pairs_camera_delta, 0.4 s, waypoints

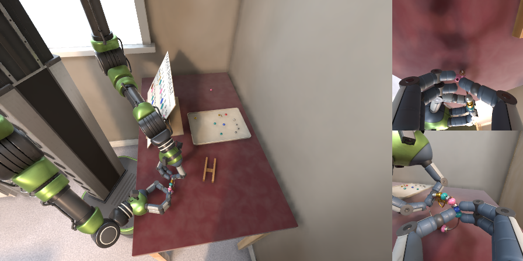R -94 233 671, 96 -21 19, 28 63 -72, 5, tips 0 -12 128, 12 11 130, -12 10 131. L -98 188 722, -5 84 55, 88 29 -36, 3, tips 0 10 130, 12 -12 131, -12 -7 130. Base. Camera 732, 2 -64 -77

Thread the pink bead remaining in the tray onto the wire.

R: position x=+0 y=+4 z=+4 grip=-5 thumb thumb_x=+0 thumb_y=+3 thumb_z=-2 index index_x=+0 index_y=-5 index_z=-4 middle middle_x=+0 middle_y=-4 middle_z=-2 | L: position x=+0 y=+2 z=+3 grip=-3 thumb thumb_x=+0 thumb_y=-2 thumb_z=-1 index index_x=+0 index_y=+6 index_z=-4 middle middle_x=+0 middle_y=-1 middle_z=+0 | base forward=+0 left=+0 turn_left=+0.0
